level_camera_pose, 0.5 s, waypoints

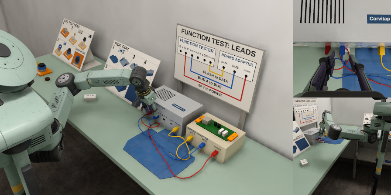R 31 810 1155, 27 93 24, 68 0 -73, 40. Base. Camera 909, 0 53 85, 100 0 0
R508703539527593524568500427040 B500500500

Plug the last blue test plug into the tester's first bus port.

R494686526526593524569500427040
